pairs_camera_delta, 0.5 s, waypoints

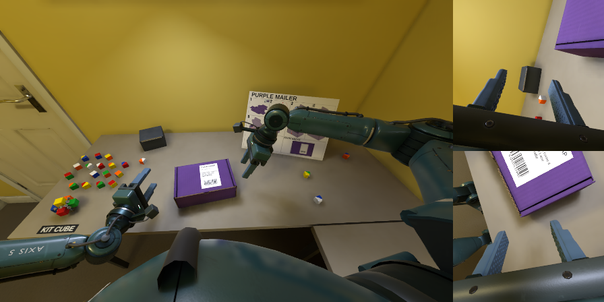R 66 58 535, -34 72 60, 1 -64 77, 60. L -261 96 512, 7 -56 83, 3 83 56, 59. Base. Head -13 43. Camera 574, 0 -73 -69

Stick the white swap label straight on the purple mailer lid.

R: position x=+51 y=-8 z=-5 rotation rx=-2.8 ry=+1.2 rz=+6.2 | L: position x=+0 y=+0 z=+0 | base forward=+0 left=+0 turn_left=+0.0
